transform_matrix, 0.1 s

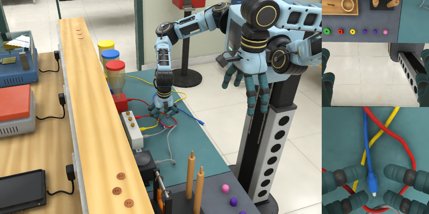R 403 -95 831, -1 -10 -100, -100 10 0, 17, tips 19 -17 108, 19 16 107, -19 17 107, -19 -16 107. L 360 416 1257, 0 0 -100, 0 -100 0, 112, tips 19 66 131, 19 -66 131, -19 -66 131, -19 66 131. Base. Camera 780 987 1690, -26 -78 -57, -95 32 1
right matrix: -0.095 -0.995 -0.010 0.403 -0.991 0.095 -0.099 -0.095 0.099 0.001 -0.995 0.831; gripper: 0.017; thumb: 0.019 -0.017 0.108; index: 0.019 0.016 0.107; middle: -0.019 0.017 0.107; ring: -0.019 -0.016 0.107
left matrix: 1.000 0.000 -0.002 0.360 0.000 -1.000 -0.002 0.416 -0.002 0.002 -1.000 1.257; gripper: 0.112; thumb: 0.019 0.066 0.131; index: 0.019 -0.066 0.131; middle: -0.019 -0.066 0.131; ring: -0.019 0.066 0.131
base: 0.000 0.000 0.000

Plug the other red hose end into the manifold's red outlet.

right matrix: -0.118 -0.993 -0.012 0.403 -0.985 0.119 -0.121 -0.094 0.122 -0.003 -0.993 0.806; gripper: 0.020; thumb: 0.019 -0.018 0.110; index: 0.019 0.018 0.110; middle: -0.019 0.017 0.109; ring: -0.019 -0.018 0.110
left matrix: 1.000 0.000 -0.002 0.360 0.000 -1.000 -0.001 0.415 -0.002 0.001 -1.000 1.257
